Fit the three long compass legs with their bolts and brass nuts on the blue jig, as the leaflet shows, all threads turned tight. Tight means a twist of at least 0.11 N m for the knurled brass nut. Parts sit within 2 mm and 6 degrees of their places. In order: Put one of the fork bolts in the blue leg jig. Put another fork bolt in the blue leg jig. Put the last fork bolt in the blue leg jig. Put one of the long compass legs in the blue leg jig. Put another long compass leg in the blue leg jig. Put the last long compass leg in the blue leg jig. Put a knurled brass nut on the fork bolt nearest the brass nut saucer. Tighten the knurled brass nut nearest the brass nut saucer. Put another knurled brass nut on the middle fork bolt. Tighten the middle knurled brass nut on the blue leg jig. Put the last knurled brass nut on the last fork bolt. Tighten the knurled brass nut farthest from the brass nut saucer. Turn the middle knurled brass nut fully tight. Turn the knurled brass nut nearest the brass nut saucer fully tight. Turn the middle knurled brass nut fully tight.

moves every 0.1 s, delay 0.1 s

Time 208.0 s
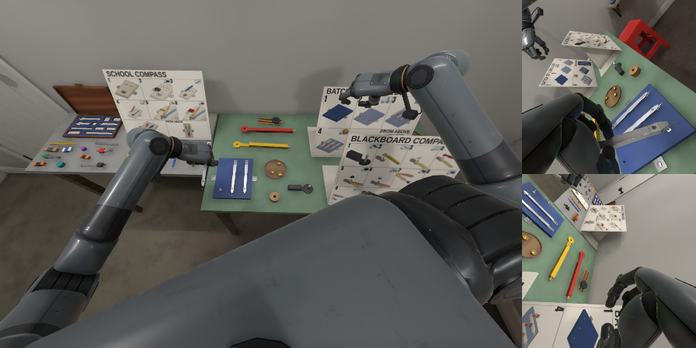C561 R579597371511590543408492539011t518527608i526565609m506544574r487540566e618576261 L453636336502596527400504492000t517467607i525445609m506455564r486457556e405600238 E476561

L513533512477496496500
L514535510476496496500
L512533508479495497500
L509530506485495499500
L504524504492497500500
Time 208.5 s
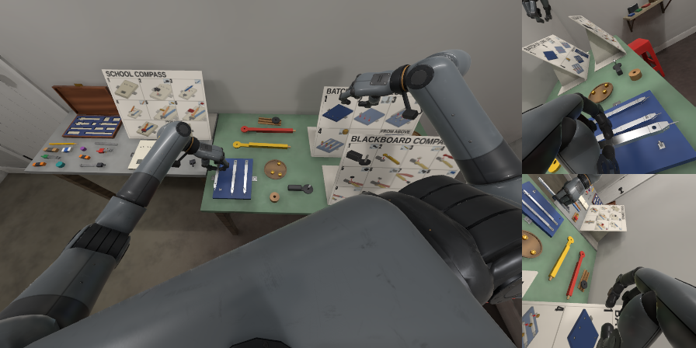C561 R579597371511590543408492539011t518527608i526565609m506544574r487540566e617576260 L460656340508598485402505481000t517467607i525445609m506455564r486457556e419596260 E476561

L501518501
L499510500
hold
hold
hold
L500504499501499501500
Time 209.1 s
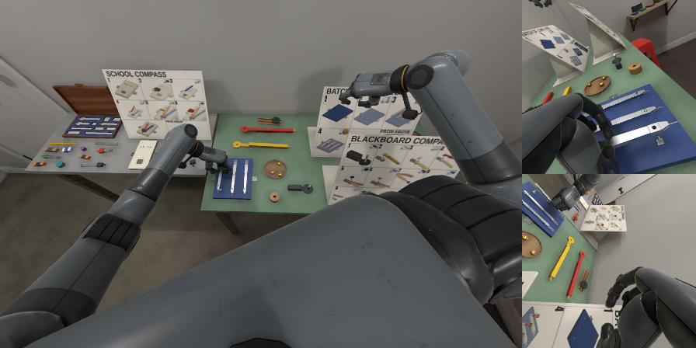C561 R579597371511590543408492539011t518527608i526565609m506544574r487540566e618576261 L461661341508598482402505480000t517467607i525445609m506455564r486457556e421596262 E476561

L499508499501499502500
L499507499
L500504500
L500503500
L500503500
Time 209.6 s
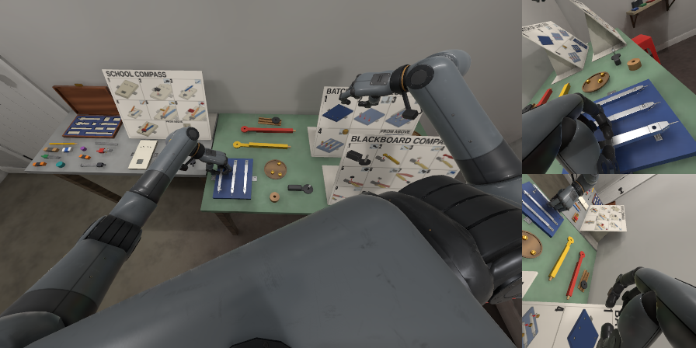C561 R579597371511590543408492539011t518527608i526565609m506544574r487540566e618576261 L461664341507598483402503480000t517467607i525445609m506455564r486457556e422596262 E476561

L500503500
L500504500
L500504500
L500503499
L500502500
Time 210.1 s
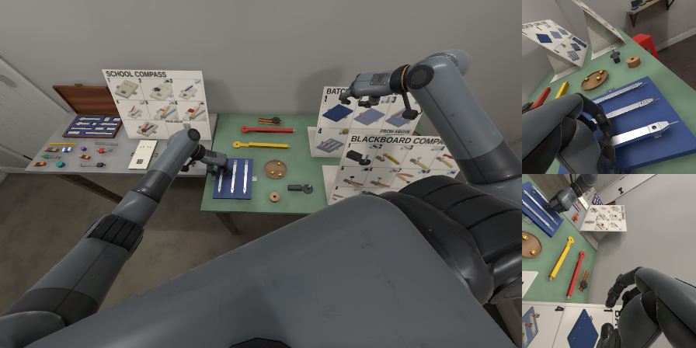C561 R579597371511590543408492539011t518527608i526565609m506544574r487540566e618576261 L461666341507598483402503480000t517467607i525445609m506455564r486457556e423596263 E476561

L500503500
L500503500
L500502500
L500501500
L500501500
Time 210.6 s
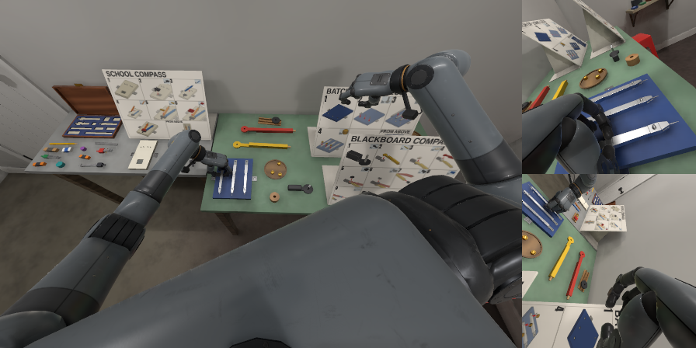C561 R579597371511590543408492539011t518527608i526565609m506544574r487540566e618576261 L460668341507598483402503480000t517467607i525445609m506455564r486457556e423596263 E476561

hold
hold
Lt502496498i500505497
Lt501500500i500501500
Lt500501500i500499500
Lt499502500i500498500
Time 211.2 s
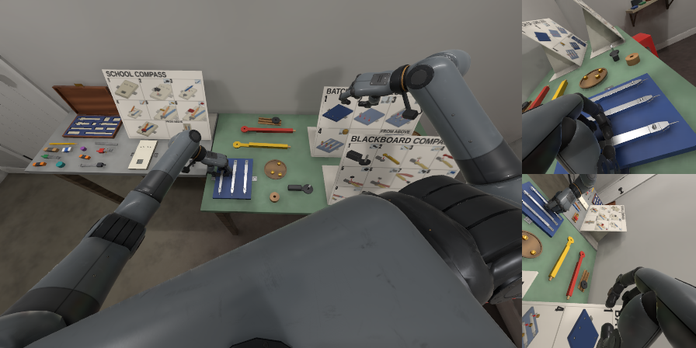C561 R579597371511590543408492539011t518527608i526565609m506544574r487540566e617576261 L461668341507598483402503480001t518468607i525445609m506455564r486457556e424596263 E476561

Lt499502500i500498500
Lt500503500i500497500
Lt500508501i501491499m500501504r500501504
Lt500509502i501492500m500500506r500501505
Lt500508501m500500506r500501505
Lm500500506r500501505
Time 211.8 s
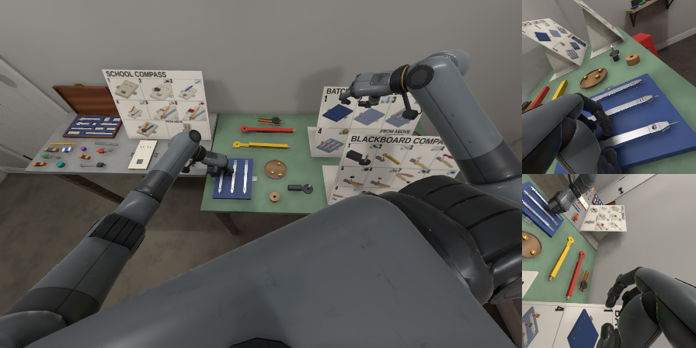C561 R579597371510590543408492539011t518527608i526565609m506544574r487540566e617576261 L461668341507598483402503480014t517475608i526435609m506456568r487458560e423596263 E476561

L499498499m500501505r500501505
L499492499t500501500r500501504
L501485500501500500500t500498500m500500502
L504480501502500500500t500495499
L512478502506499499500
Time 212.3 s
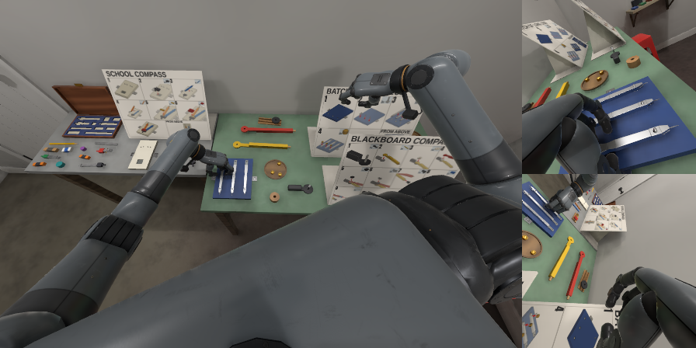C561 R579597371511590543408492539011t518527608i526565609m506544574r487540566e618576261 L461664341506599484402503480016t517478608i526434609m506456574r487460566e422597262 E476561

L526477505514498499500t500497500
L539481506519495499500
L550489505520492499500
L556496505516487501500t500499500
L557499506508481502500e526515490
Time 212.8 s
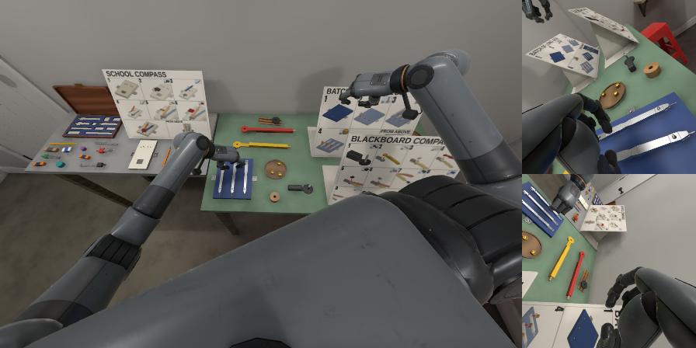C561 R579597371511590543408492539011t518527608i526565609m506544574r487540566e618576261 L480654344507599513405511472012t517474608i526434609m506456575r487460566e424606250 E476561

L559500506499478503500e526504507
L559500505490478504500e527492526
L554505504485481505500e532486534
L546513502485486507500e539485532
L533518500489491507500e531486525
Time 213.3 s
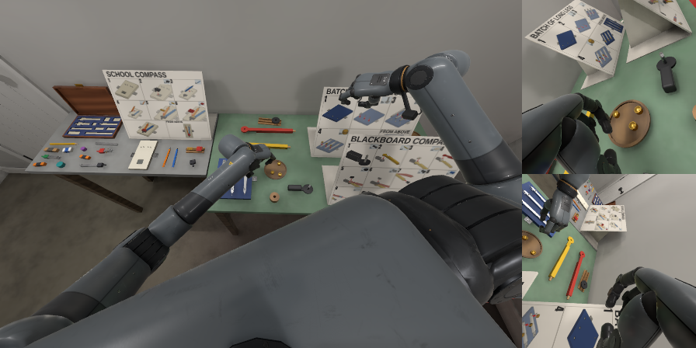C561 R579597371511590543408492539011t518527608i526565609m506544574r487540566e618576261 L509656346496600500420497439011t517473608i526434609m506456575r487460566e441602262 E476561

L517518500495496504500e515488517
L504514500498498501500e503493509
L500507499
hold
L500500500
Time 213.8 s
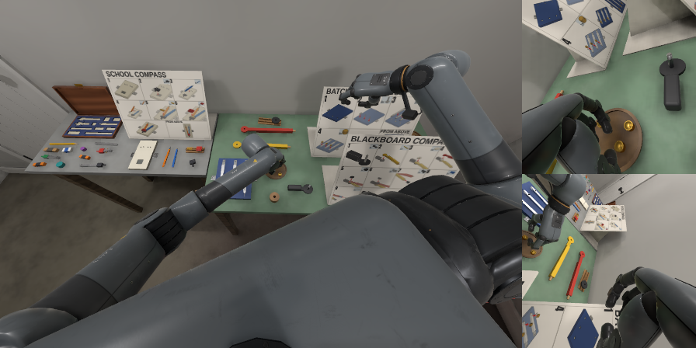C561 R579597371511590543408492539011t518527608i526565609m506544574r487540566e618576261 L516663346491599492425488435011t517473608i526434609m506456575r487460566e445599267 E476561

hold
L500503500
L500509499e500498502
L499512499e499497503
L499511500e499497504
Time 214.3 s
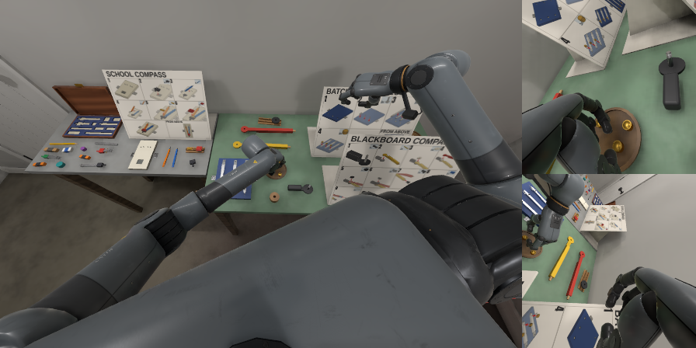C561 R579597371511590543408492539011t518527608i526565609m506544574r487540566e617576261 L516665346491599492425488435011t517473608i526434609m506456575r487460566e445598267 E476561

L500510500e500497504
L500507501e499496504
L500504500e499497503
hold
hold
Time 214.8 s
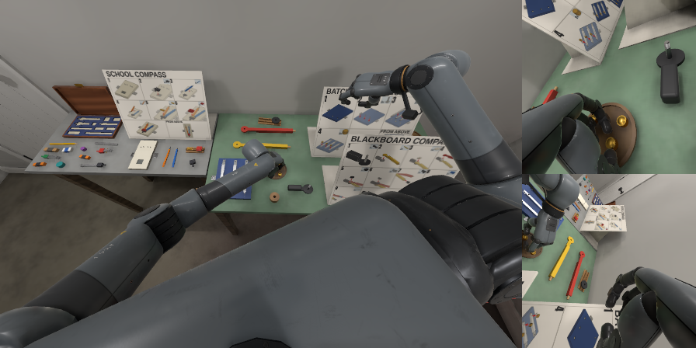C561 R579597371510590543408492539011t518527608i526565609m506544574r487540566e617576261 L516669346491599492425488435011t517473608i526434609m506456575r487460566e444597269 E476561

hold
Lt500496500i500505500
Le498498502
Li499505500
Lt500498500i500505500
Li500505500
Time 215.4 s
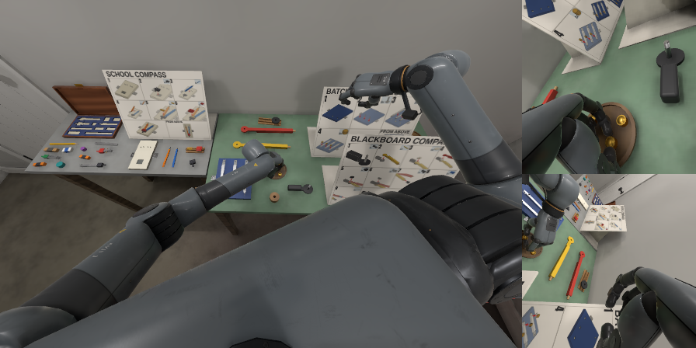C561 R579597371510590543408492539011t518527608i526565609m506544574r487540566e617576261 L515669346491599492425488435005t517469608i525439609m506456575r487460566e444596269 E476561

Lt500498500i500505500
Lt500501499i500501499
Lt501498498i500502498m500500498r500500498
Lt501496498i500503497m500500497r500500497
Lt501496498m500500497
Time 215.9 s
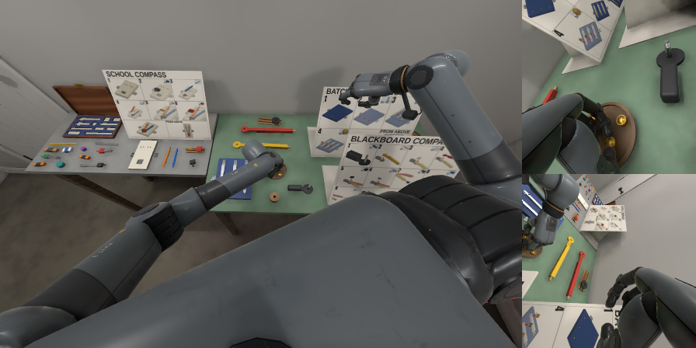C561 R579597371510590543408492539011t518527608i526565609m506544574r487540566e617576261 L515669346491599492425488435004t517469607i525442609m506456574r487460566e444596269 E476561

Lt501495499i500505498m500500497r500500497
L500498500m500500497r500500497e496495504
L500495500m500500497e494494505
L500492500i499506497m500500497r500500497
L500491500t500495498m500500497
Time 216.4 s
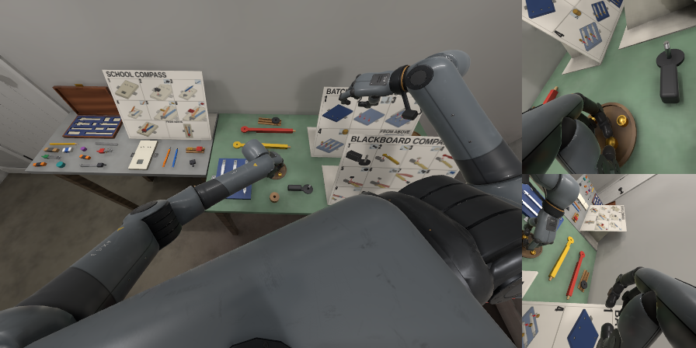C561 R579597371510590543408492539011t518527608i526565609m506544574r487540566e617576261 L515669346491599492425488435002t517468607i525442609m506456569r487460561e443595271 E476561

L500490500
L500491500m500500497r500499498
hold
hold
Lm500499499r500499499
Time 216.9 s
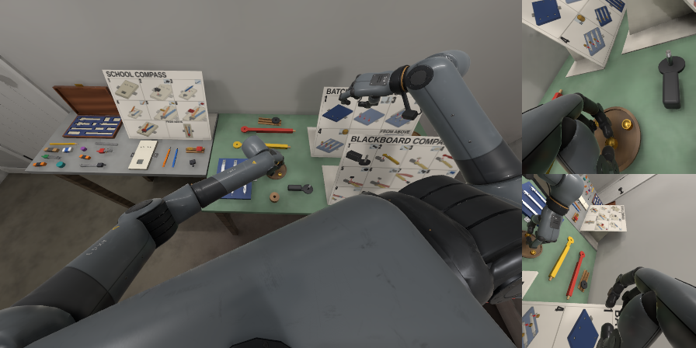C561 R579597371510590543408492539011t518527608i526565609m506544574r487540566e617576261 L515664346491599492425488435002t516468607i525442609m506456565r487459558e441594271 E476561

hold
Rt503502501i500504502m500500501
Rt523514503i502519508m500499515r500500507
Rt542532496i504545507m500529545r500509532
Rt544548482i506561492m500581543r497549552
Rt523556469i506554479m500601512r492592530
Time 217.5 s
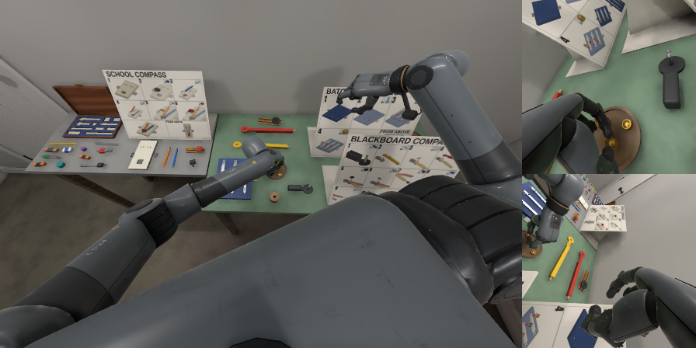C561 R579597371511590543408492539020t560555605i530611617m506574622r487550602e617576261 L515664346491599492425488435003t516468607i525442609m506455564r487458557e441594271 E476561

Rt496548470i503530481m500574485r492590499
Rt488529481r495553481
Rt490511493i500501499m500506495
Rt498496505i499493508m500481511r501493504
Rt494489513i498486513m500425514r505447518
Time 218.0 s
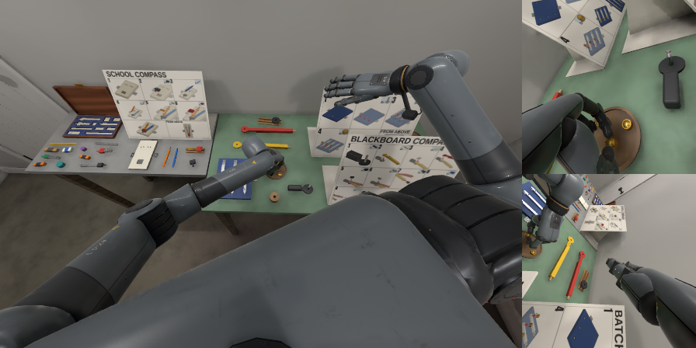C561 R579597371510590543408492539024t562600577i533639601m506642612r479637604e617576261 L515664346491599492425488435003t516468607i525442609m506455564r487458557e441594271 E476561

Rt484484516i497476518m500399477r508406493
Rt475485512m500423443r507414453
Rt481489506r503454445
Rt489490501
Rt496490498i500496502m500500493
